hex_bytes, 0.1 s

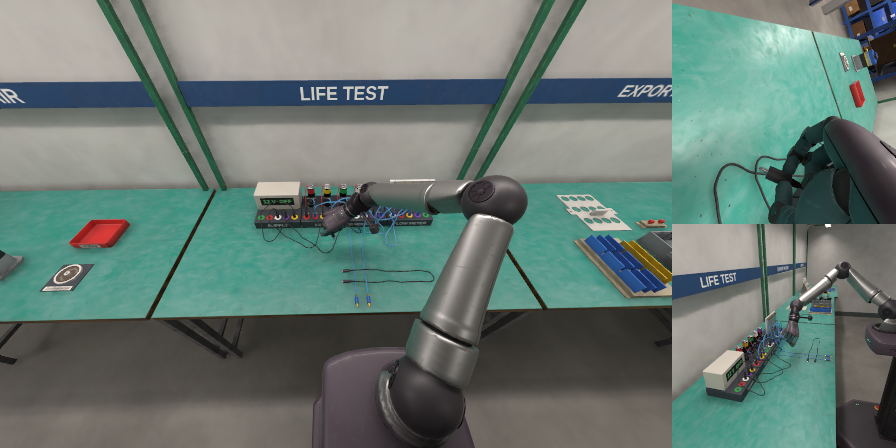R -15 660 554, -15 93 33, -91 1 -42, 0, tips 18 38 105, 19 60 107, 6 45 63, -10 43 56, -22 42 51. Base. Camera 783, 0 74 67, 100 0 0

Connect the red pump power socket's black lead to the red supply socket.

7538F485883E78485DFFF800800800800800800800800800800800800800800800800800800
